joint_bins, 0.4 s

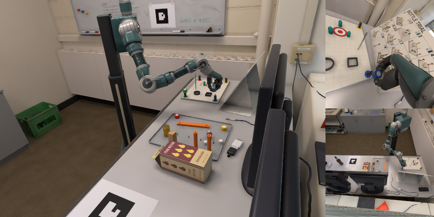R joints 11 33 1 100 42 -74 -13, 537 -292 844, -1 0 -100, 95 31 -1, 22, tips 15 28 124, 24 66 125, 6 65 124, -10 43 56, -22 42 51. Torso joints 726. Base. Camera 174 -1490 1420, 2 87 -49, 99 -8 -10

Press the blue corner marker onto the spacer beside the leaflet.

130 122 123 117 120 139 128 19 128 128 128 128 128 128 128 128 128 128 128 128 128 128 128 128 128 128 128
